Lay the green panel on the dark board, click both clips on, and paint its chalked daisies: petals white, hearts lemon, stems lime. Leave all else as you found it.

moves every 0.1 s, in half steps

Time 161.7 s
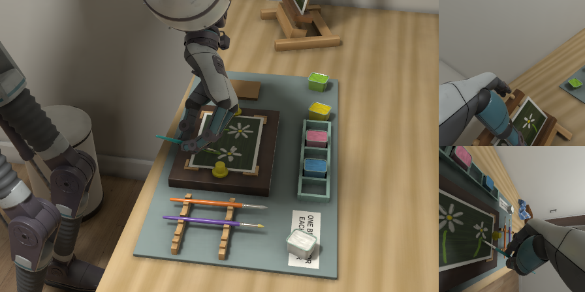C539 R484671465449576460563501422002t521546653i534568655m510568655e469556424 L558639608500600500405500530119t521513652i530370654m506370654e453651662

R488502502
R486500501
R486498501
R492490502
R498482502
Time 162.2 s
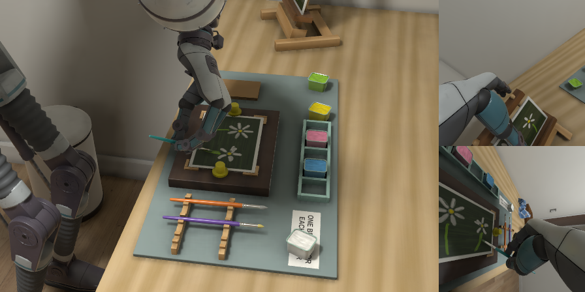C539 R481671466450577460563501422002t521546653i534568655m510568655e468556423 L558639608500600500405500530119t521513652i530370654m506370654e453651662

R500484502
Rt502515495
hold
hold
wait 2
R502502502
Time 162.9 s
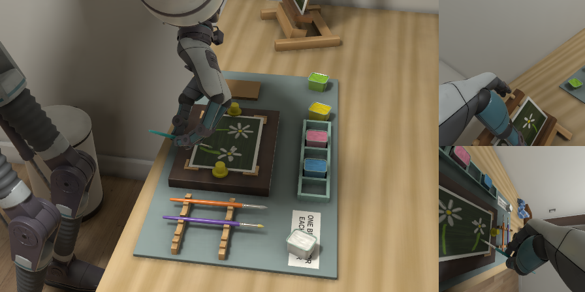C539 R481669466449576460563501422002t522546653i534568655m510568655e468554423 L558639608500600500405500530119t521513652i530370654m506370654e453651662

hold
hold
hold
R502506498
R501510496
R502512498
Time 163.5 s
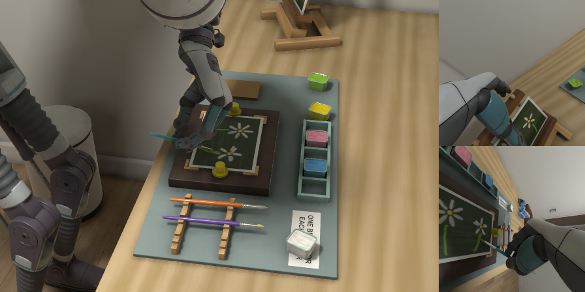C539 R481670466449576460563501422002t522546653i534568655m510568655e468555423 L558639608500600500405500530119t521513652i530370654m506370654e453651662

R502510498
R504506497
R507502496
R512500498
R512498498
